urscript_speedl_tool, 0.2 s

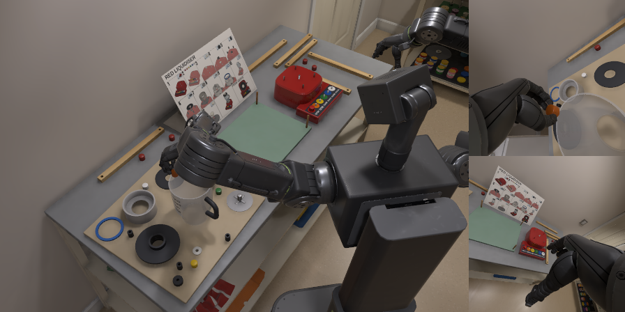R 458 765 1072, 0 100 0, -48 0 88, 81, tips 13 -10 103, 18 89 104, 3 90 105, -11 90 102, -24 88 86. L -194 958 810, -4 98 -20, 99 1 -17, 16, tips 13 -26 104, 20 -55 105, 5 -54 105, -9 -36 47, -18 -35 43. Base. Camera 2051, -1 74 67, 100 1 0

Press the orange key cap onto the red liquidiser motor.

speedl(in_tool([0.000, 0.000, 0.000, 0.00, 0.00, 0.00]), a=5) # right
rq_move(0) # right
set_thumb([0.000, 0.000, 0.000]) # right
set_index([0.000, 0.000, 0.000]) # right
set_middle([0.000, 0.000, 0.000]) # right
set_ring([0.000, 0.000, 0.000]) # right
set_little([0.000, 0.000, 0.000]) # right
speedl(in_tool([-0.012, 0.041, -0.004, 0.00, 0.00, 0.00]), a=5) # left
rq_move(253) # left
set_thumb([0.000, 0.000, 0.000]) # left
set_index([0.000, 0.000, 0.000]) # left
set_middle([0.000, 0.000, 0.000]) # left
set_ring([0.000, 0.000, 0.000]) # left
set_little([0.000, 0.000, 0.000]) # left
set_base([0.000, 0.000, 0.00])
